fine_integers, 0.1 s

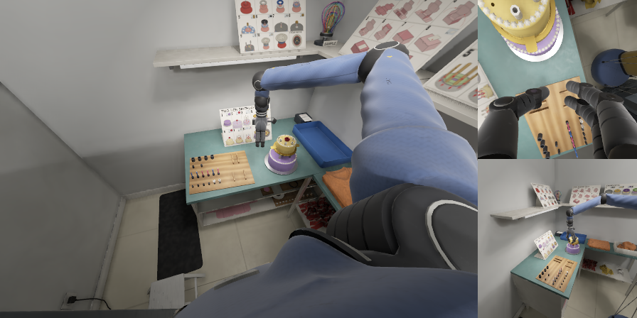R 727 -521 261, -11 0 -99, -80 59 9, 28, tips 0 -26 177, 15 25 178, -15 24 178. Base. Camera 128 -48 912, 60 -32 -73, -48 -88 0
72738,-52125,26068,13782,-27128,-782,2819,0,-2613,17676,1517,2476,17831,-1517,2435,17793,0,0,0

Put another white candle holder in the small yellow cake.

73164,-45793,24492,14844,-26555,-926,2834,0,-2625,17674,1517,2520,17827,-1517,2489,17786,-2,-2,-2
